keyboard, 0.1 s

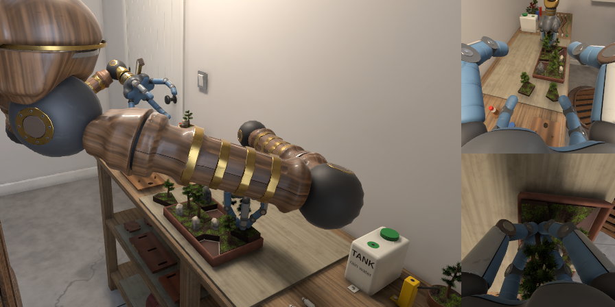R 74 600 920, -2 100 0, -100 -2 6, 6, tips 0 -13 178, 12 0 180, 0 13 179, -13 0 180. L -248 353 1290, 71 34 -61, -28 -67 -69, 131, tips 0 76 179, 76 0 179, 0 -75 179, -76 0 179. Base. Camera 690, 2 38 93, 100 -6 0

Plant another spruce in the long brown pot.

R> a1 f3 s1 x6
